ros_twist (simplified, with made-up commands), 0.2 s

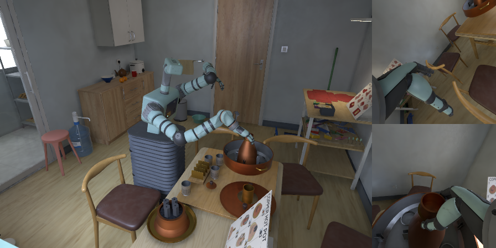R 742 -222 1010, 34 46 -82, 80 -60 0, 48, tips 11 8 104, 17 67 105, 2 70 105. L 351 446 1102, 0 0 -100, -100 9 0, 81, tips 13 10 103, 18 -89 104, 3 -90 105. Base. Camera 876 -1447 1658, -36 83 -42, 92 39 -1

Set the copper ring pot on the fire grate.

right_twist: {linear: {x: -0.093, y: -0.178, z: 0.064}, angular: {x: 0.01, y: -0.01, z: -0.32}}
right_gripper: {position: 0.033}
right_thumb: {thumb_x: 0.000, thumb_y: 0.000, thumb_z: 0.000}
right_index: {index_x: 0.000, index_y: 0.000, index_z: 0.000}
right_middle: {middle_x: 0.000, middle_y: 0.000, middle_z: 0.000}
left_twist: {linear: {x: 0.000, y: -0.002, z: 0.001}, angular: {x: 0.00, y: 0.00, z: 0.00}}
left_gripper: {position: 0.081}
left_thumb: {thumb_x: 0.000, thumb_y: 0.000, thumb_z: 0.000}
left_index: {index_x: 0.000, index_y: 0.000, index_z: 0.000}
left_middle: {middle_x: 0.000, middle_y: 0.000, middle_z: 0.000}
cmd_vel: {linear: {x: 0.000, y: 0.000}, angular: {z: 0.00}}
